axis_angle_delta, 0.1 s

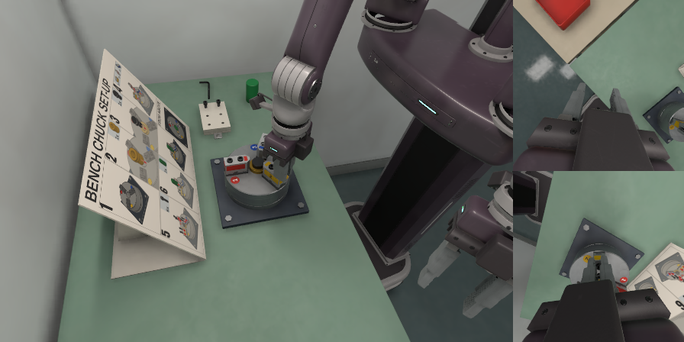R 413 19 126, 0 1 -100, 85 52 0, 11. L 337 349 229, 31 17 -94, 49 -87 1, 48. Base. Camera 633 372 624, -26 -58 -77, -93 37 4

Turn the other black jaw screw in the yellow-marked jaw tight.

right position: 0.4 0.1 0.0; rotation: -0.01 0.02 -1.00 30.5; gripper: 0.0
left position: 0.0 0.0 0.0; rotation: 1.00 -0.05 0.07 0.1
base: 0.0 0.0 0.0
